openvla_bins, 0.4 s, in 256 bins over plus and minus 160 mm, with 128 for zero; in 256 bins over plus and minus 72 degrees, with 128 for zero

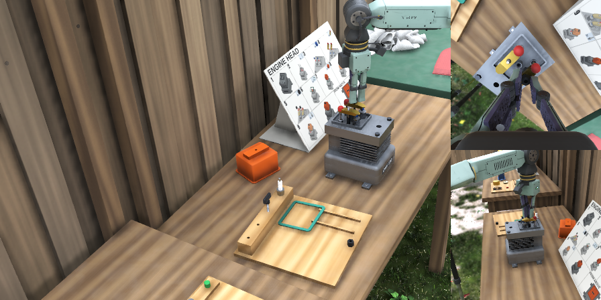R 374 -160 1684, 11 82 56, -21 -53 82, 14. Base. Camera 1088, -11 -82 -56

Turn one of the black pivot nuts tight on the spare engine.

128 128 128 128 128 128 61 128 128 128
